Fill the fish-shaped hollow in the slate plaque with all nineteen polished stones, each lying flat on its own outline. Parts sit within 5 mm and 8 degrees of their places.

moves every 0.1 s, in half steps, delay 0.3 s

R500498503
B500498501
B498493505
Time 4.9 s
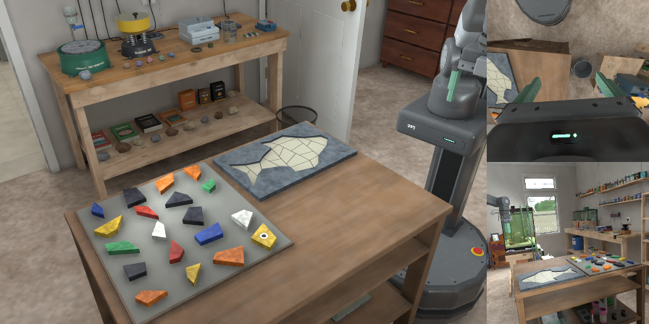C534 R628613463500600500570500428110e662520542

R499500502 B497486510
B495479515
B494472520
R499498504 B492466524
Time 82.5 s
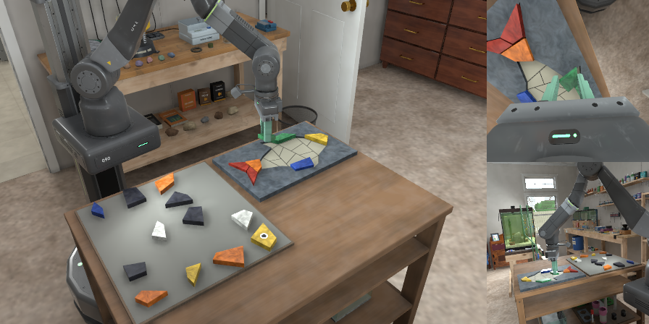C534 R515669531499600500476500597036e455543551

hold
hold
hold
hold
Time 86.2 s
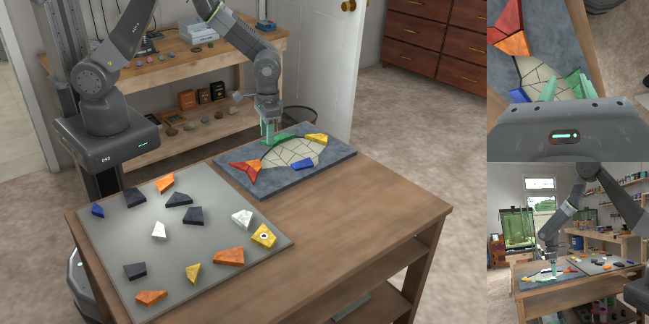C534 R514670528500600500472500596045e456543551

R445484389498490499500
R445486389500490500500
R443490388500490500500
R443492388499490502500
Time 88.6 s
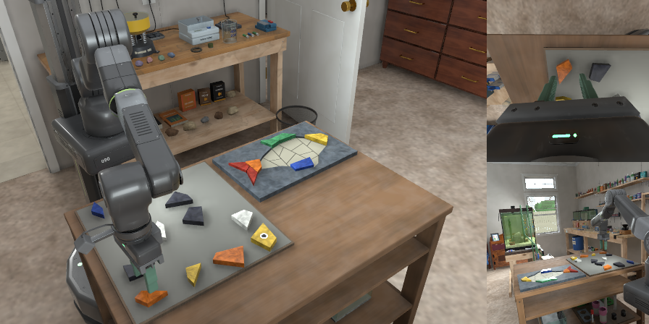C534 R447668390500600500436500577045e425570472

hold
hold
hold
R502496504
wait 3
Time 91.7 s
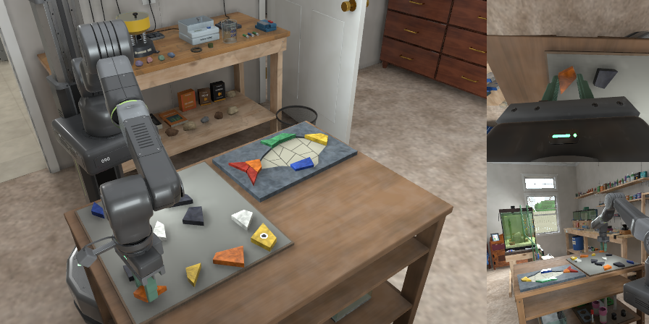C534 R448672390500600501435499576035e426574470

R554484601502538501500
R556486609500540500500
R558488610500542500500
R560490611500542500500
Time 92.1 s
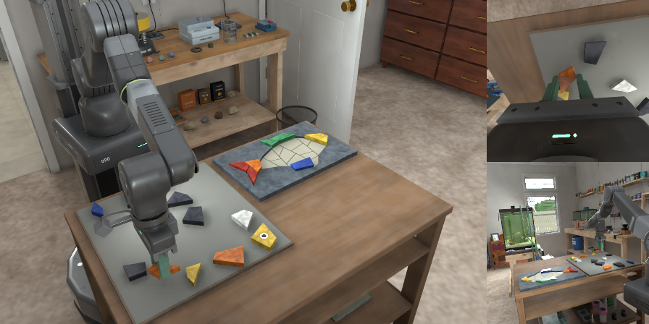C534 R457668406500600500453500588035e430561481

R558492610500542500500
R558494610501542498500
R558496610501542498500
R558498610502542501500
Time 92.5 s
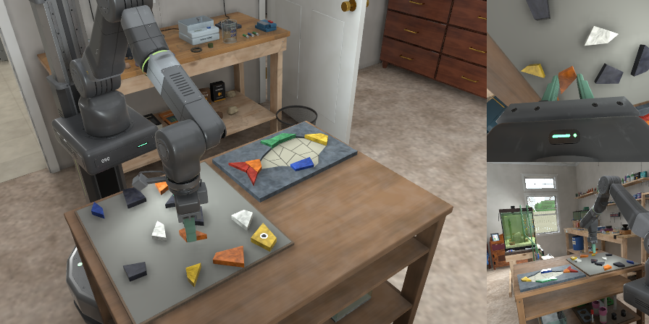C534 R470666430499600499483501599035e436551496

R558498610502542501500
R559498608500542500500
R557498607501542498500
R556500609501542498500
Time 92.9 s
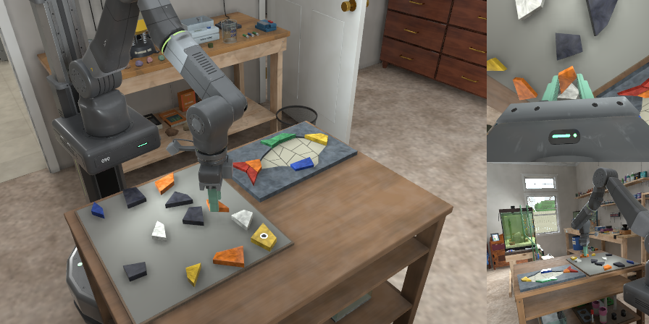C534 R483666453499600500515500599035e441545509

R556500609500542500500
R558500610500542500500
R559502608501542498500
R557504607501542498500
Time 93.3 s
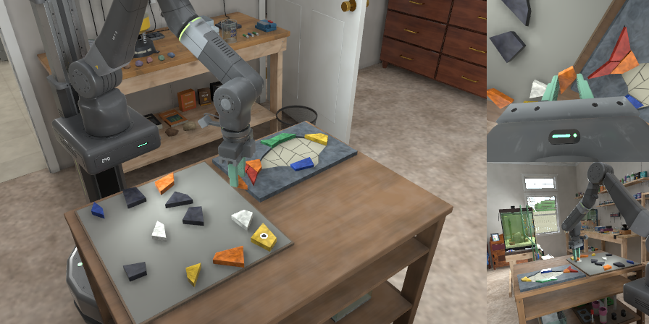C534 R496666477499600500545501589035e447543522

R556506609501542498500
R556508609500542500500
R556508606500542500500
R553510603501540498500
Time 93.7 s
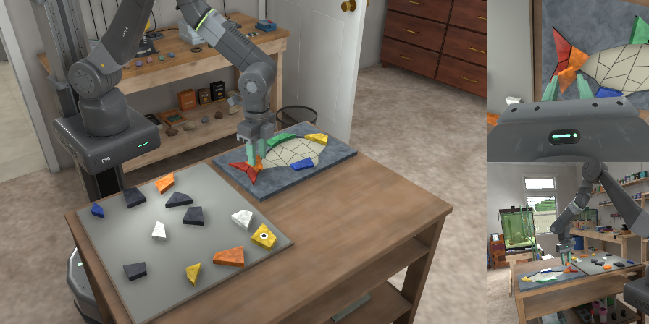C534 R509667501500600500570501571035e453543535

R545510586501534498500
R531512563501524498500
R518510535501514498500
R505508515
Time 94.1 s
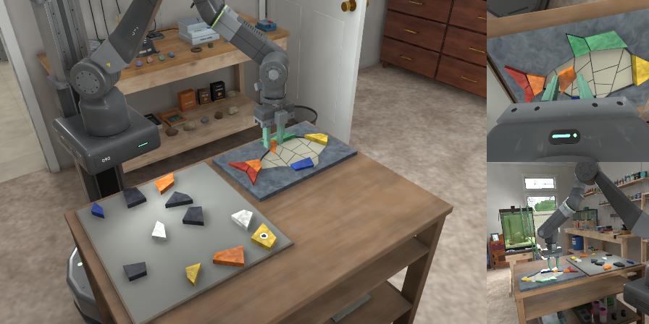C534 R521670523499600499588501548035e459546547

R498504503500502500500
hold
hold
hold
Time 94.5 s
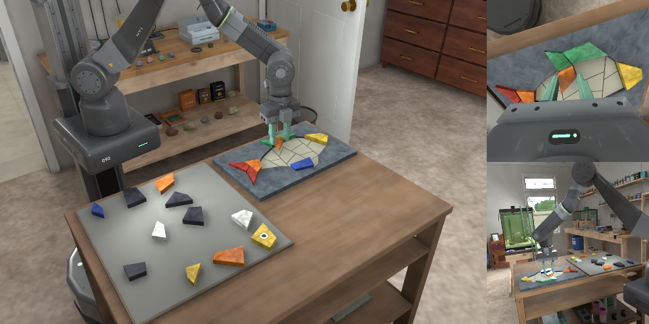C534 R523672527500600500591500542035e461548549

hold
R497498498
R495498497
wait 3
R497498501498500499500
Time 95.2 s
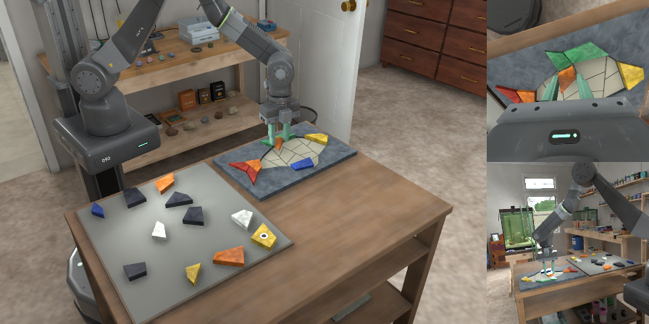C534 R523672527500600500591501542035e461548549

R500498500495500497500
R500500500495500497500
R500502500497500498500
R498504499
R498506499
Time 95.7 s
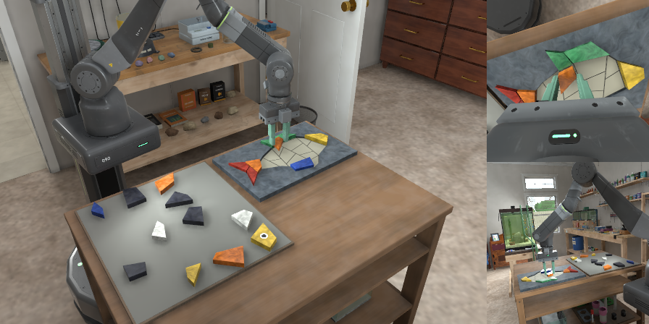C534 R523672527501600498591500542035e460548550

R497508501
R497508501
R497506501
R498506499
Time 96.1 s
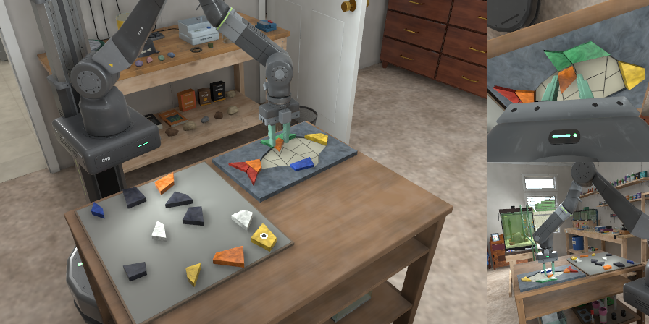C534 R523673527501600497591500542035e461549550

R497506501
R497504501
R494502501
R494502501
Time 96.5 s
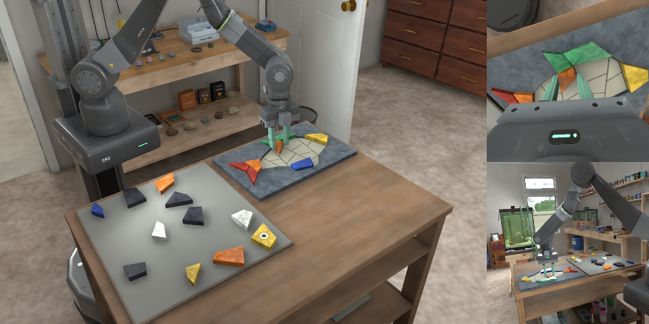C534 R523675527501600497591500542035e462549550

hold
hold
R497500501500500500536
hold
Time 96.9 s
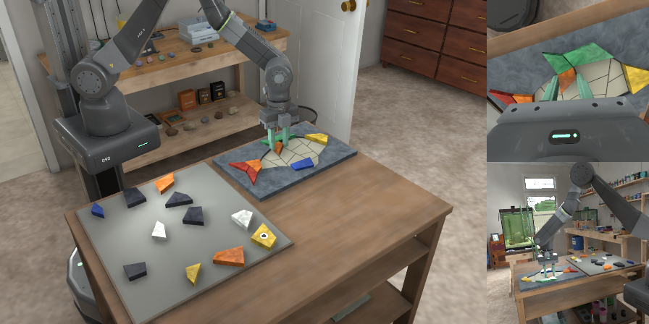C534 R523676527502600497591500542035e462550550

hold
hold
R497498501
hold
R497492501
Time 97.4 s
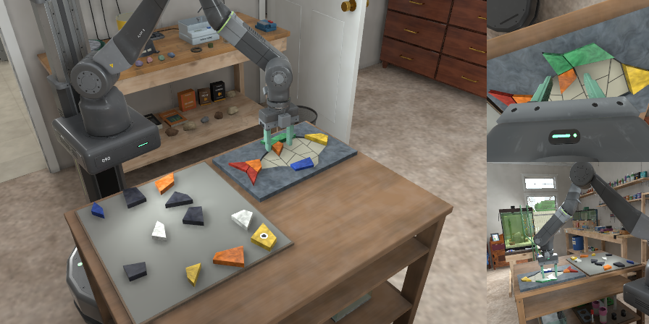C534 R523676527501600497591500542071e463550550

R497478501
R490466496500498500500
R474464486500490500500
R449466472500476500500
R419468456502462501500
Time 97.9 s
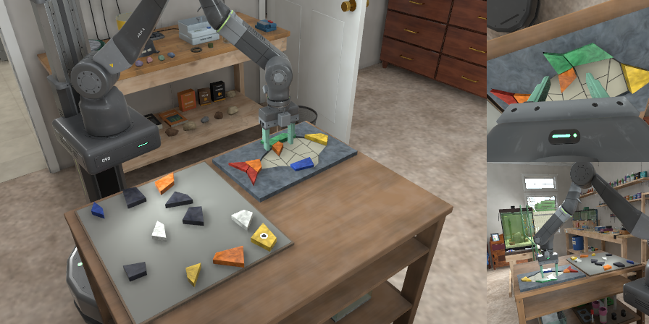C534 R523674527501600497591500542071e460547550

R396474444501452503500
R386480437501448503500
R384484436501446503500
R383490435499444502500
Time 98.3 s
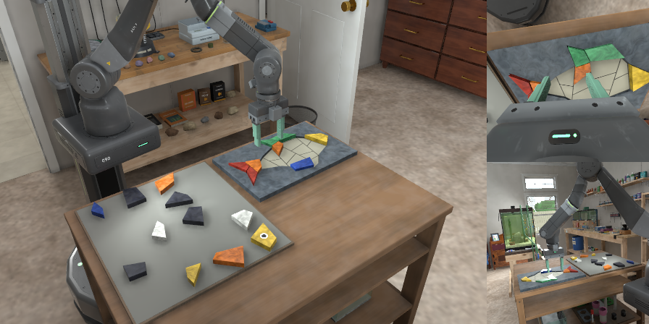C534 R510667520501600498580500560071e449539545

R381496434499444502500
R380498436501444503500
R381498434501444503500
R383500435499444502500
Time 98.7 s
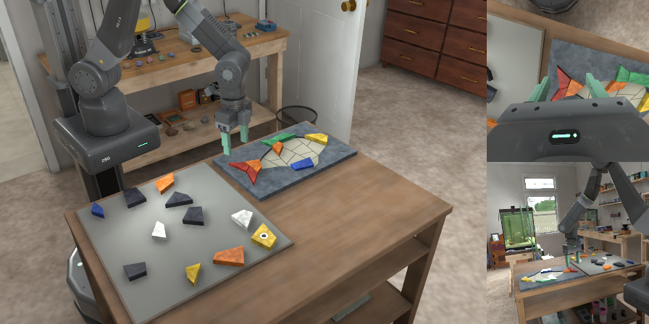C534 R488664507501600498553501585071e439533540

R383502435499444502500
R383502435501444503500
R384506433501446503500
R387510435499448502500
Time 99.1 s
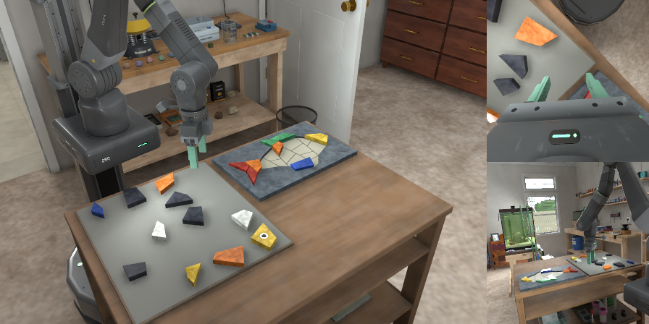C534 R462664493501600499514501599071e428528532

R401510444499452502500
R426512460499464502500
R454512476499478502500
R479508489
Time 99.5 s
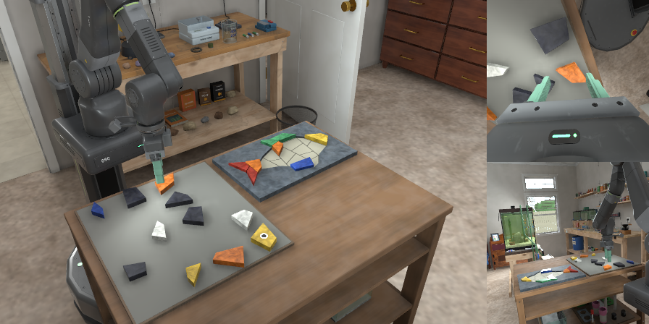C534 R434666478501600500469500595071e416527520

R495502497
R500498500500500500500
hold
hold
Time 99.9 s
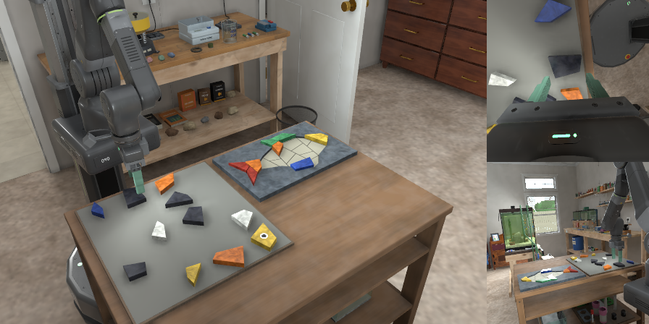C534 R426668473500600500456500590071e414528516

R503514499
R504526498
R501528498
R500524500
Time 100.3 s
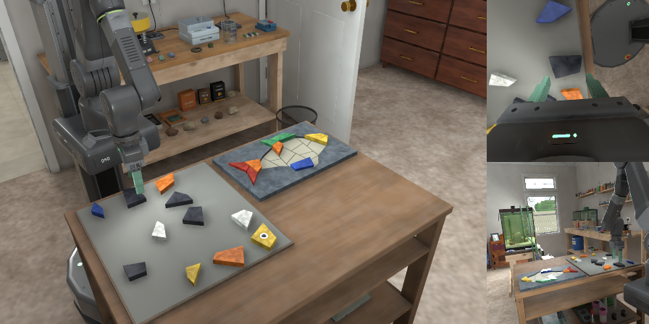C534 R426668473500600500456500590071e415529515

R499520502
R499516502
R499508502
hold
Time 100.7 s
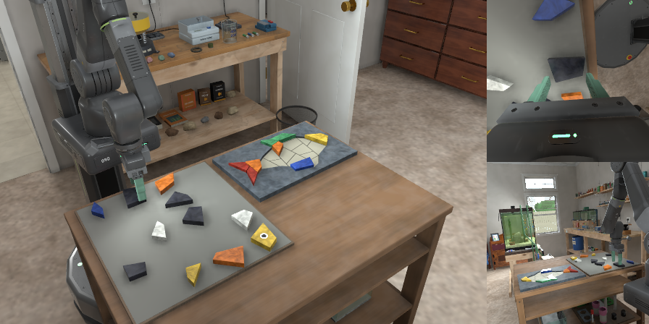C534 R426674472500600500456500590071e418532511

hold
hold
hold
R501500503
hold
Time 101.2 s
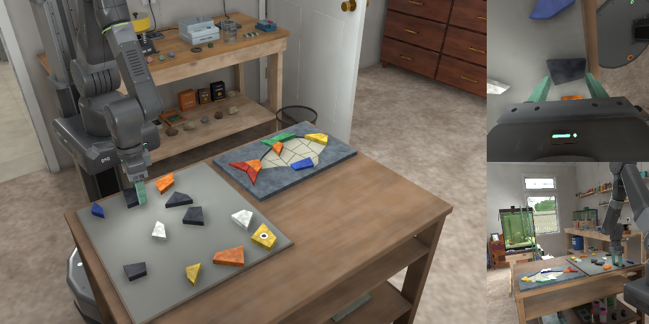C534 R426676472500600500456500590071e419533510

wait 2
R499500502500498500460
R499500502500498500460
R499498502500500500460
hold
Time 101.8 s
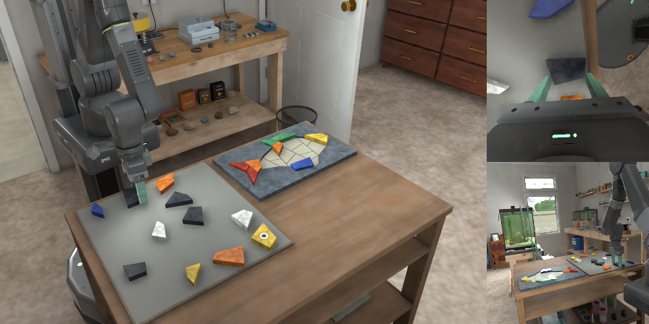C534 R427676473500600500456500590071e419533510

R500498500500500500460
R500500500500500500490
R499496502500500500490
R499490502498500499490
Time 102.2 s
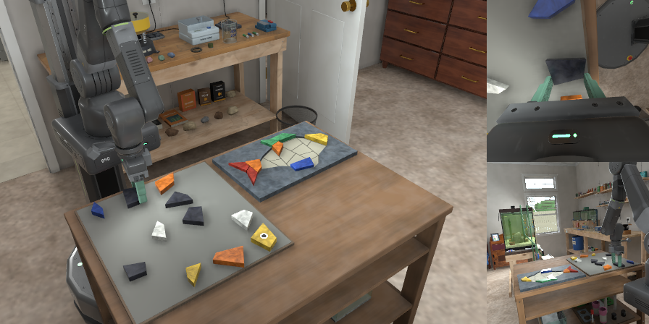C534 R427676473500600500456500590062e419533510

R499480502
R499472502
R510470506500504500500
R527474517500510500500
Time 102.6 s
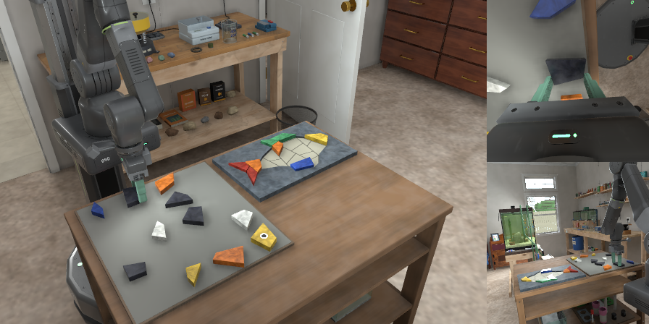C534 R427674473500600500455500590062e418532511

R556478531499520502500
R586482547500532500500
R606484557500538500500
R612486562500542500500
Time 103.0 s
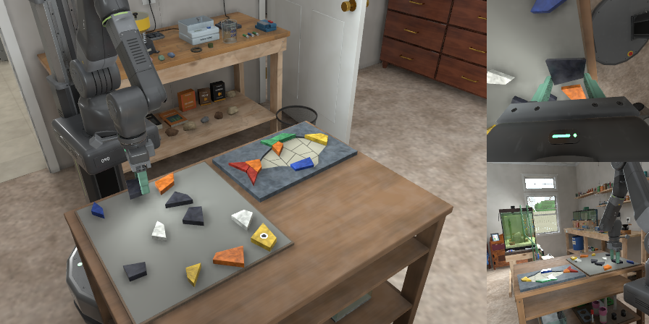C534 R433669476500600500463500593062e418529518

R617490562501542498500
R617494565501542498500
R617496565501544498500
R617498562501544498500
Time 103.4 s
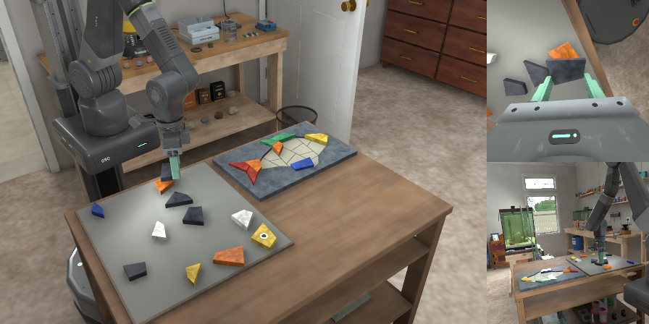C534 R454666487499600499489501599062e425529526

R617498562501544498500
R617500562501544498500
R619500563501542498500
R617500562500542500500
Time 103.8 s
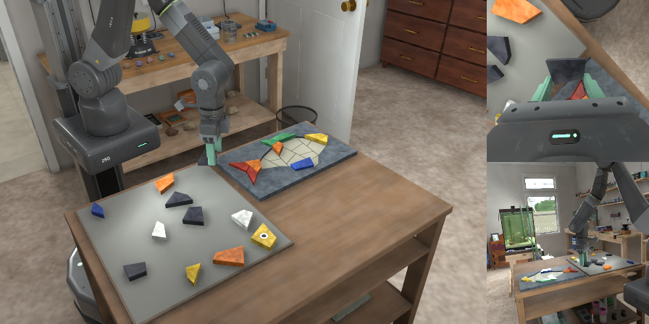C534 R483666502499600500525500597062e439533536

R616504564500544500500
R617506562501544498500
R613510560499542497500
R610512558499540497500
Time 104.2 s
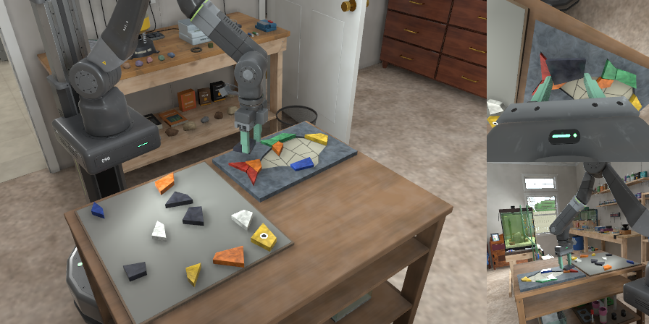C534 R505666514499600500551501586062e448538542

R591514551501534498500
R565516536501526498500
R538514519501516498500
R515508507
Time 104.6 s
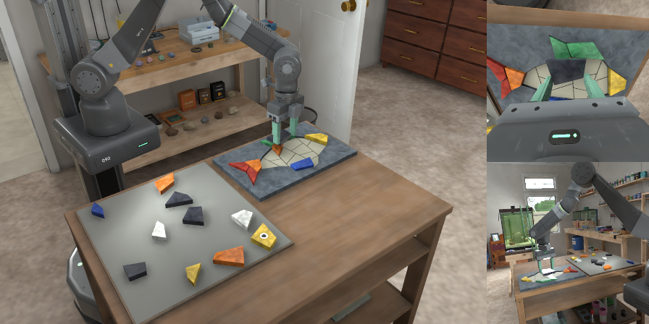C534 R530669527499600499575501566062e461549549

hold
R497500501
hold
hold
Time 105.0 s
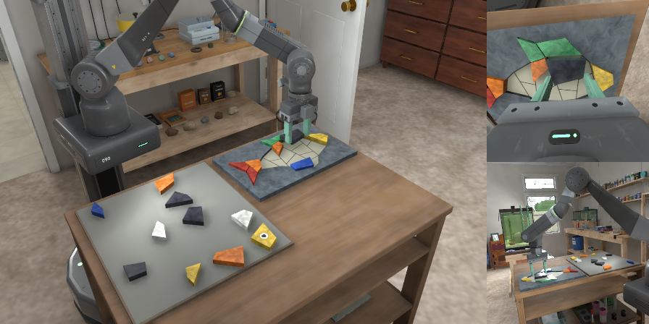C534 R537671531500600500581500558062e467555551

hold
hold
hold
R494496498
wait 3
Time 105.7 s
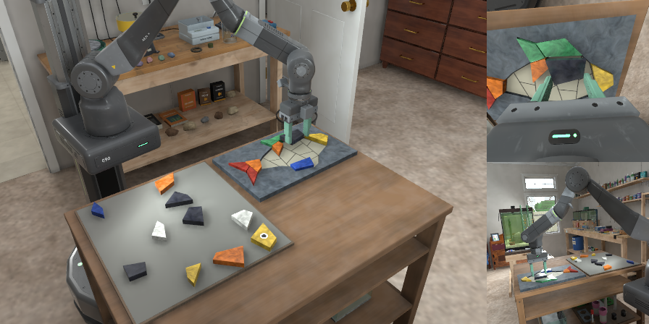C534 R537672531500600500581500558062e467555551

R498498499
R499498497
R500500496
R500502496
R500502500
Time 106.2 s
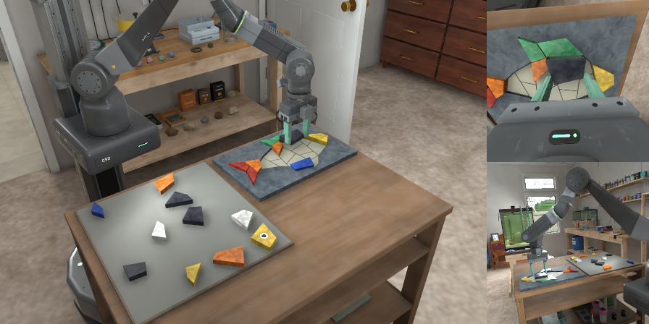C534 R537672531500600500581500558062e467555551

R499504502
R497506501
R497508501
R497506501
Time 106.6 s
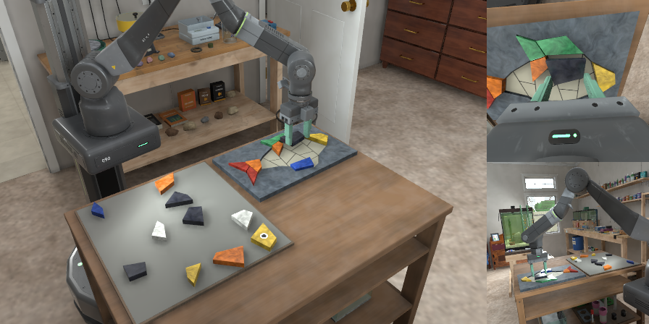C534 R538673530500600500581500558062e468556551

R497506501
R497506501
R496504500
R494502501
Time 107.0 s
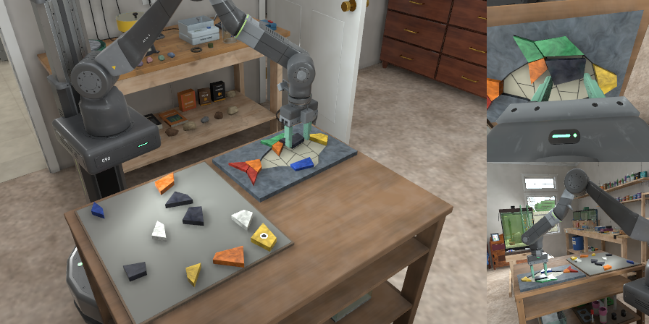C534 R538675530500600500581500558062e469557551

R493500503
R493500503
R494500501
hold
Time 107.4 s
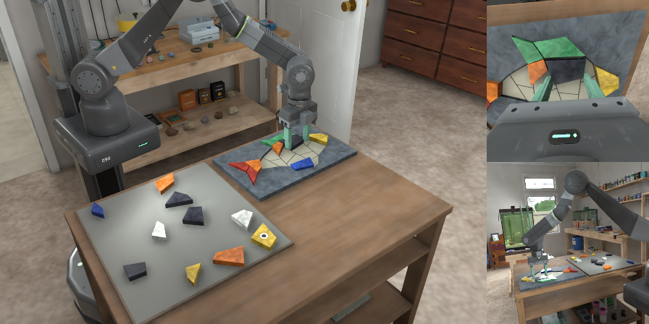C534 R537676531500600500581500558062e469557551

hold
R496498500500500500510
R496498500500500500505
R497498501
hold
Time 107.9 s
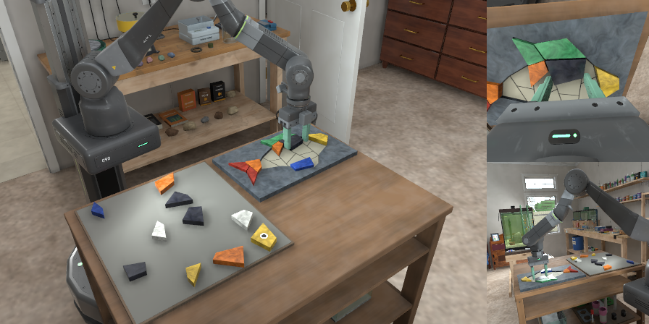C534 R537676531500600500581500558062e469557551

hold
hold
hold
hold
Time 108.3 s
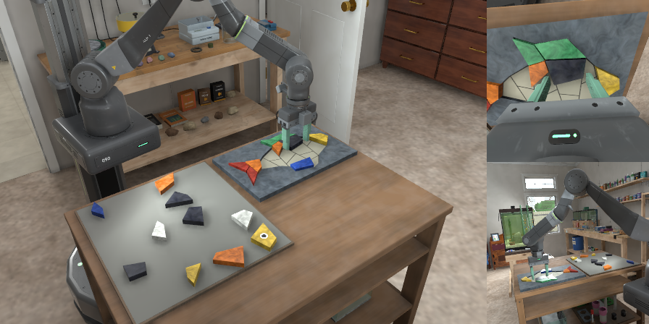C534 R537676531500600500581500558067e469557551

R497490501
R497476501
R486464496500502500500
R470462488500504500500
R443466474500508500500
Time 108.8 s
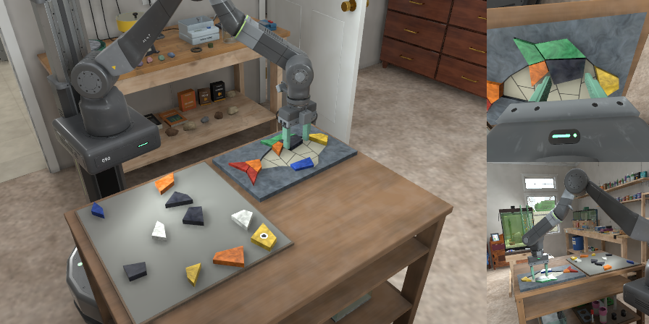C534 R537674531500600500581500558067e468556551

R414470460500512500500
R393474451500514500500
R386480449500516500500
R383486449499516502500
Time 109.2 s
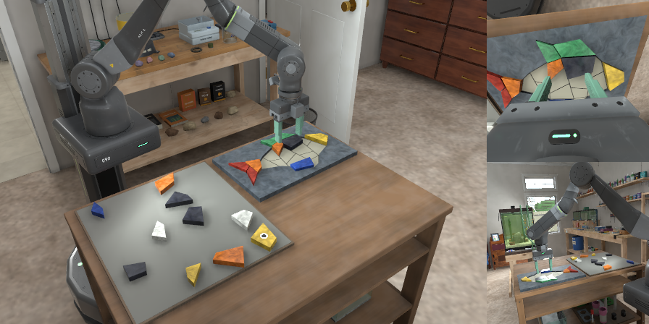C534 R525667525500600500584500554067e459547548

R381492448499516502500
R382496447500516500500
R382498447500516500500
R382498447499514502500
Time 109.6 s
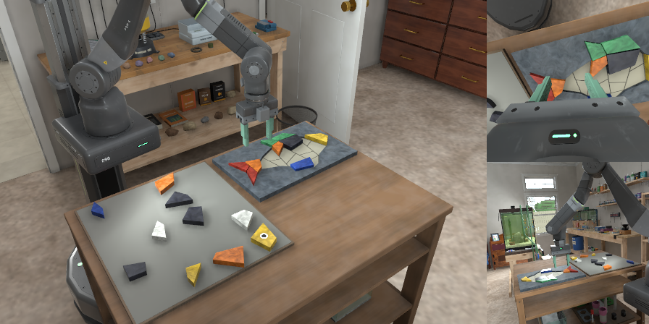C534 R500664514500600500590500543067e446536543

R384498448499514502500
R384500448500516500500
R384504448500516500500
R384506448499516502500
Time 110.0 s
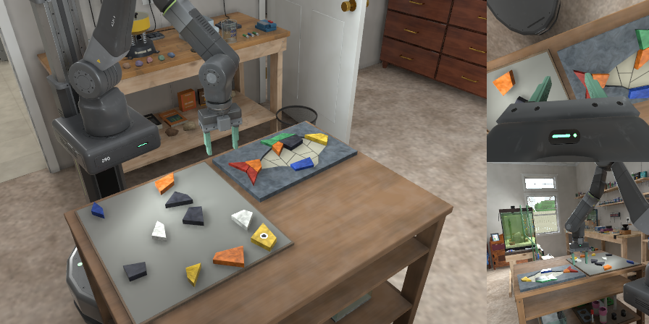C534 R475664503500600500595500533067e433530537

R388508448499516502500
R406510457499512502500
R432512469499508502500
R461512483499506502500
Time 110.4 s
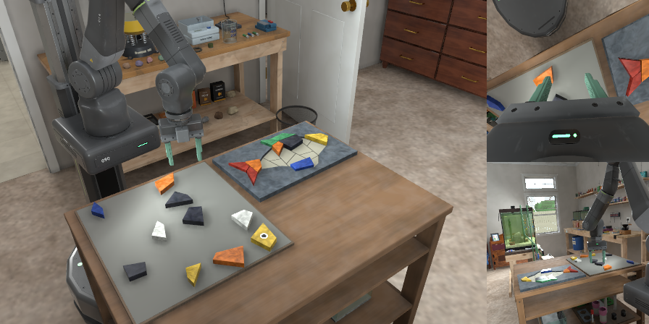C534 R453665493500600500598500522067e425527531

R485506493
hold
hold
hold
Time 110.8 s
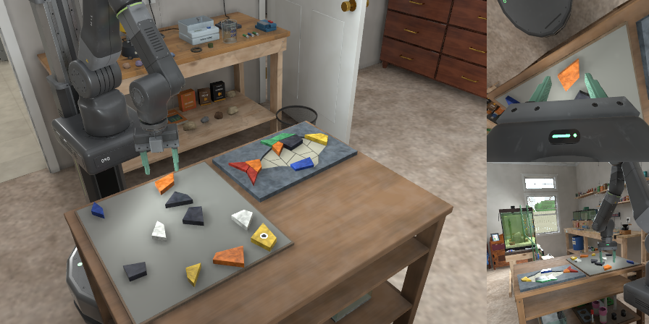C534 R441668487500600500599500516067e421527525

hold
hold
R500500500
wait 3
R501508503498500499494
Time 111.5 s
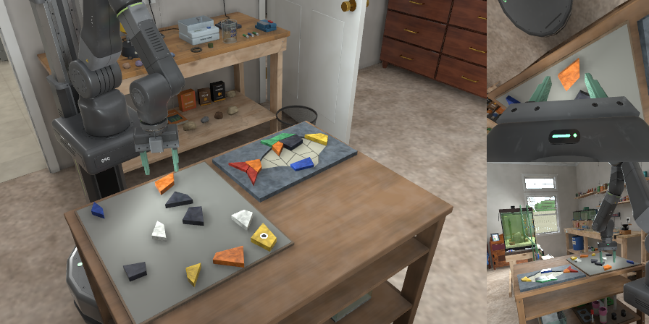C534 R441668487500600500599500516067e421527525

R502518501
R500522500
R499520502
R499516502501498498500
R499514502
